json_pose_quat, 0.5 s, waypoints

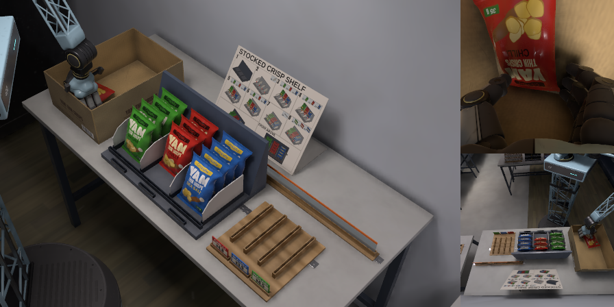R 254 481 13, -19 18 -96, 56 -78 -26, 103, tips 0 -64 176, 30 63 178, 0 62 178, -30 62 178. Base. Camera 553 -1256 1472, 11 69 -72, 99 -16 0
{"arm": {"position": [0.254, 0.481, 0.013], "rotation": [0.117, -0.942, -0.307, 0.062], "gripper": 0.103, "thumb": [0.000, -0.064, 0.176], "index": [0.030, 0.063, 0.178], "middle": [0.000, 0.062, 0.178], "ring": [-0.030, 0.062, 0.178]}, "base": [0.000, 0.000, 0.000]}

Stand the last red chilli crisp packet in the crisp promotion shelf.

{"arm": {"position": [0.248, 0.490, 0.011], "rotation": [0.093, -0.945, -0.309, 0.052], "gripper": 0.111, "thumb": [0.000, -0.067, 0.176], "index": [0.030, 0.066, 0.178], "middle": [0.000, 0.065, 0.178], "ring": [-0.030, 0.065, 0.178]}}
